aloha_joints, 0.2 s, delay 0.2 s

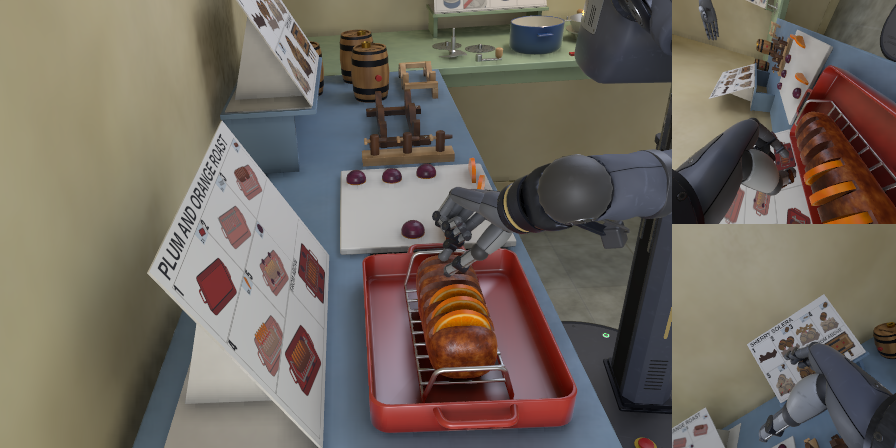R joints 38 67 -12 140 -125 59 -67, 480 -178 430, 42 84 -35, 90 -43 5, 96, tips 15 -12 123, 21 106 124, 4 106 125, -13 107 122, -28 104 102. L joints -34 57 46 90 114 -75 -116, 388 548 131, 59 3 -81, -19 98 -10, 7, tips 15 -31 124, 15 -63 126, 6 -44 74, -10 -41 65, -21 -39 60. Torso joints 767. Base. Camera 412 1250 591, 15 -86 -50, -99 -14 -6
[-0.599, 0.999, 0.804, 1.575, 1.985, -1.315, -2.028, 0.07, 0.015, -0.031, 0.124, 0.015, -0.063, 0.126, 0.006, -0.044, 0.074, -0.010, -0.041, 0.065, -0.021, -0.039, 0.060, 0.656, 1.172, -0.210, 2.451, -2.176, 1.023, -1.167, 1.00, 0.015, -0.012, 0.123, 0.021, 0.106, 0.124, 0.004, 0.106, 0.125, -0.013, 0.107, 0.122, -0.028, 0.104, 0.102, 0.767, 0.000, 0.000, 0.000]

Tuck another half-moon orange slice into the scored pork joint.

[-0.672, 0.947, 0.762, 1.905, 1.698, -0.945, -1.538, 0.07, 0.015, -0.031, 0.124, 0.015, -0.062, 0.126, 0.006, -0.044, 0.074, -0.010, -0.041, 0.065, -0.021, -0.039, 0.060, 0.658, 1.172, -0.210, 2.450, -2.174, 1.023, -1.167, 1.00, 0.015, -0.012, 0.123, 0.021, 0.106, 0.124, 0.004, 0.106, 0.125, -0.013, 0.107, 0.122, -0.028, 0.104, 0.102, 0.766, 0.000, 0.000, 0.000]
